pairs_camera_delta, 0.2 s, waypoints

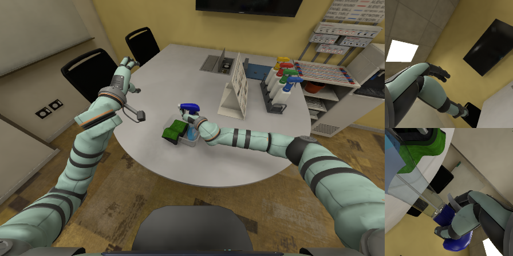R -12 -96 640, 5 -71 70, -100 -4 3, 36, tips 13 13 104, 17 64 105, 3 59 105. L -187 -171 431, 8 -36 93, -5 93 37, 70, tips 13 2 104, 18 -81 105, 3 -81 105. Base. Head 0 47. Camera 658, 0 -62 -78

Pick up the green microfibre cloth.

R: position x=+0 y=-13 z=-15 rotation rx=+0.1 ry=+0.0 rz=+0.0 grip=-17 thumb thumb_x=-1 thumb_y=+7 thumb_z=-1 index index_x=+0 index_y=-7 index_z=-1 middle middle_x=+0 middle_y=-2 middle_z=+0 | L: position x=+0 y=+0 z=+0 thumb thumb_x=+0 thumb_y=+0 thumb_z=+0 middle middle_x=+0 middle_y=+0 middle_z=+0 | base forward=+0 left=+0 turn_left=+0.0
